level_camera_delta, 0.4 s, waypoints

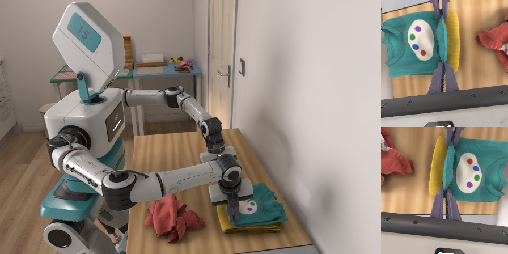R 133 719 796, 13 95 27, 98 -16 8, 7. L 120 719 932, 20 95 -26, -97 16 -17, 5. Base. Camera 795, -1 43 90, 100 2 0

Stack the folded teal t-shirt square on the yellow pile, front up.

R487501498500499504499 L487501497499502505499
